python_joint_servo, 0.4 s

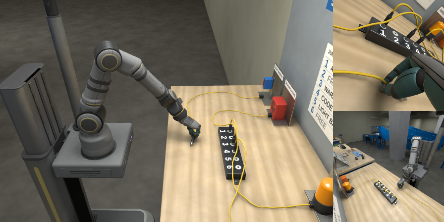R joints -5 16 16 128 100 -27 -58, 466 93 17, 6 12 -99, 88 -48 0, 0, tips 12 35 104, 14 47 105, 6 37 56. Torso joints 524. Base. Camera 416 -850 773, -6 83 -55, 100 4 -4
arm.servo_j([-0.085, 0.271, 0.282, 2.235, 1.746, -0.463, -1.019])
arm.gripper.move(0.000)
arm.move_thumb(0.012, 0.035, 0.104)
arm.move_index(0.014, 0.047, 0.105)
arm.move_middle(0.006, 0.037, 0.056)
torso.move(0.524)
base.move(0.000, 0.000, 0.000)

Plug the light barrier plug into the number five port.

arm.gripper.move(0.010)
arm.move_thumb(0.012, 0.023, 0.104)
arm.move_index(0.012, 0.055, 0.105)
arm.move_middle(0.006, 0.036, 0.062)
